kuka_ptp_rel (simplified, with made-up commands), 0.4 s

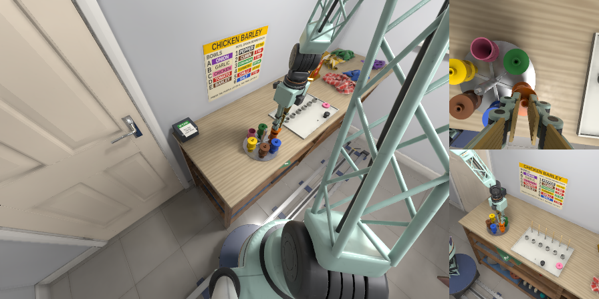R joints 12 28 126 -1 25 -45, 610 -121 153, 1 -1 -100, 57 -82 1, 15. Torso joints 166. Base. Camera 52 205 735, 58 -4 -81, -7 -100 0

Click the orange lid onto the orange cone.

PTP_REL {A1 -0.22, A2 -0.09, A3 0.39, A4 -0.02, A5 -0.30, A6 0.24}
GRIP(7.2)
